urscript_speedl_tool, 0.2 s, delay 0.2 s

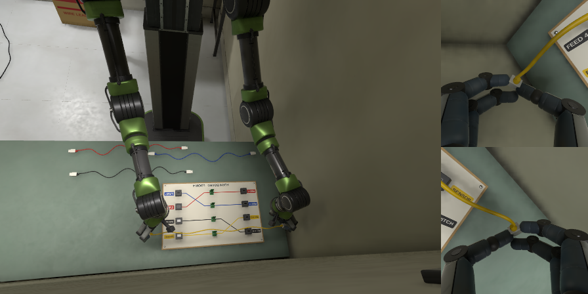R -86 1041 110, -27 84 -46, -55 -53 -64, 1, tips 0 -10 130, 12 15 131, -12 1 127. L 458 1039 154, 41 81 -41, -60 58 55, 2, tips 0 11 130, 12 -15 131, -12 -1 127. Base. Camera 1162, 16 89 42, 98 -18 0

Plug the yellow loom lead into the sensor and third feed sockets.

speedl(in_tool([-0.007, -0.048, 0.073, 0.00, 0.00, 0.00]), a=5) # right
rq_move(255) # right
set_thumb([0.000, 0.000, 0.000]) # right
set_index([0.000, 0.000, 0.000]) # right
set_middle([0.000, 0.000, 0.000]) # right
speedl(in_tool([-0.002, 0.053, 0.074, 0.00, 0.00, 0.00]), a=5) # left
rq_move(255) # left
set_thumb([0.000, 0.000, 0.000]) # left
set_index([0.000, 0.000, 0.000]) # left
set_middle([0.000, 0.000, 0.000]) # left
set_base([0.000, 0.000, 0.00])
